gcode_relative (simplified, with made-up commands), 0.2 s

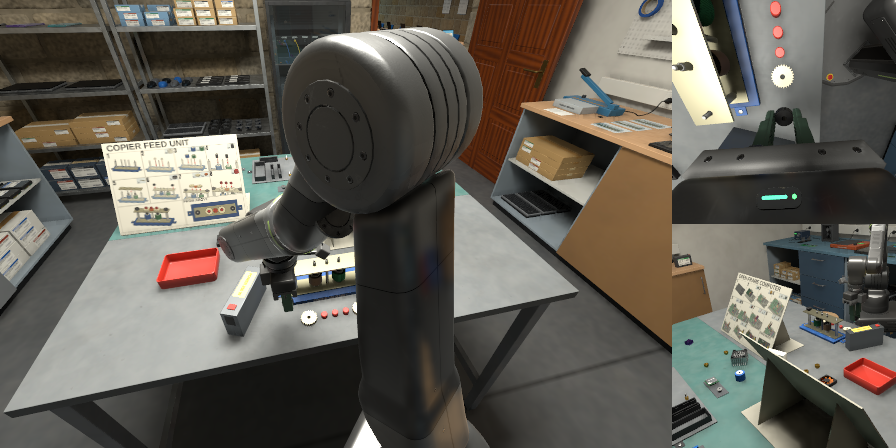R 201 365 84, 0 -1 -100, -72 -69 0, 25. Base. Camera -97 47 624, 67 42 -60, 53 -85 0

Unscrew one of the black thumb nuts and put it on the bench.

G91 G1 X-1.4 Y-1.4 Z-39.0 A0.2 B-0.1 C1.0 S0.0
